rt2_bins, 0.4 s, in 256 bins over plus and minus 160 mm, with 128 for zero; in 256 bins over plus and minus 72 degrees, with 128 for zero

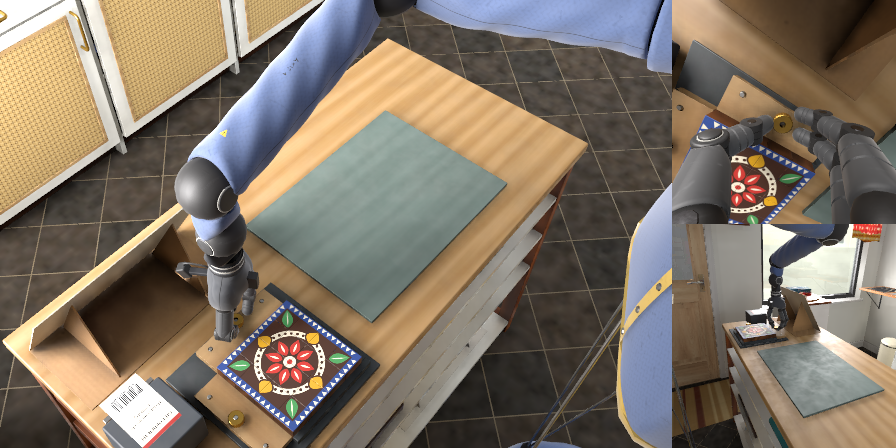R 766 28 51, 3 -2 -100, 14 -99 2, 25, tips 0 -25 176, 15 23 177, -15 23 177. Base. Camera 396 609 1189, 18 -58 -79, -95 -31 1

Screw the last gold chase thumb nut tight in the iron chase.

0 149 109 129 122 121 128 207 128 127 129 128 128 128 128 129 128 128 128 128
